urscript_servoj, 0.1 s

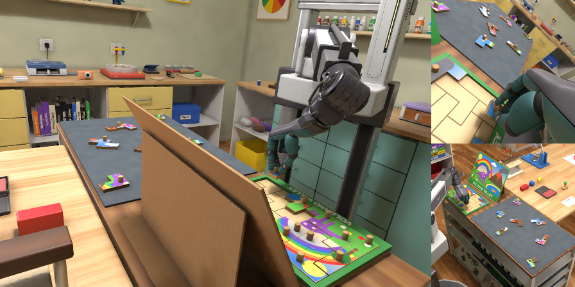R joints -24 81 108 -29 -104 129, 569 129 73, 3 0 -100, -26 -97 0, 3, tips 15 39 122, 24 61 122, 6 53 122, -8 30 72, -17 31 64. Torso joints 645. Base. Camera 1194 398 360, -76 -56 -34, -62 78 9
servoj([-0.4254, 1.4138, 0.108, -0.5100, -1.8077, 2.2444])
rq_move(247)
set_thumb([0.015, 0.039, 0.122])
set_index([0.024, 0.061, 0.122])
set_middle([0.006, 0.053, 0.122])
set_ring([-0.008, 0.030, 0.072])
set_little([-0.017, 0.031, 0.064])
set_torso([0.645])
set_base([0.000, 0.000, 0.0000])

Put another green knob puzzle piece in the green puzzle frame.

servoj([-0.4469, 1.4003, 0.120, -0.4533, -1.8343, 2.3202])
rq_move(255)
set_thumb([0.017, 0.042, 0.121])
set_index([0.023, 0.059, 0.122])
set_ring([-0.009, 0.030, 0.072])
set_little([-0.017, 0.031, 0.065])
